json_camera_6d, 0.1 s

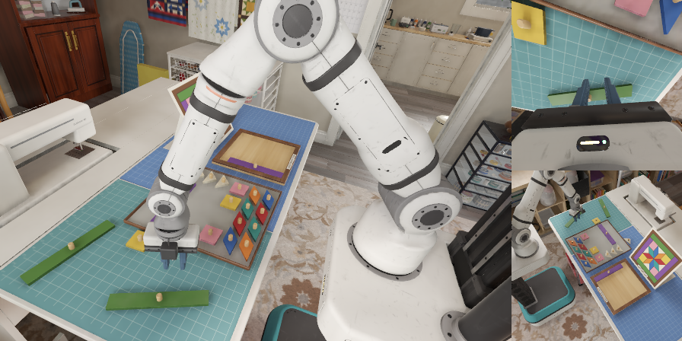R -195 224 666, -13 79 60, 99 8 11, 28. Base. Camera 662, 12 -80 -59
{"arm": {"position": [-0.195, 0.224, 0.666], "rotation": [-0.043, -0.608, 0.793, 0.991, 0.077, 0.112], "gripper": 0.028}, "base": [0.000, 0.000, 0.000]}

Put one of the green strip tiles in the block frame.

{"arm": {"position": [-0.213, 0.251, 0.634], "rotation": [-0.072, -0.609, 0.790, 0.989, 0.058, 0.135], "gripper": 0.028}, "base": [0.000, 0.000, 0.000]}
